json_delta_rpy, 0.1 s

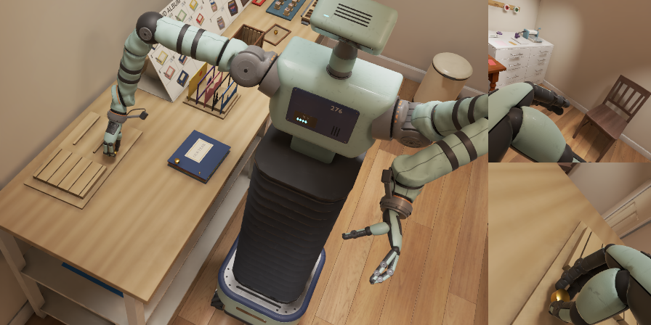R 201 -620 40, 0 0 -100, 100 0 0, 11, tips 13 27 104, 21 50 106, 5 50 105. L 498 205 498, 68 -58 -44, -61 -78 9, 81, tips 13 10 103, 18 -89 104, 3 -89 105. Base. Camera 1059 99 1322, -62 -18 -76, -41 90 11

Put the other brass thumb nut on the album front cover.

{"right": {"position": {"x": -0.2, "y": -0.1, "z": 4.0}, "grip": 0.00}}
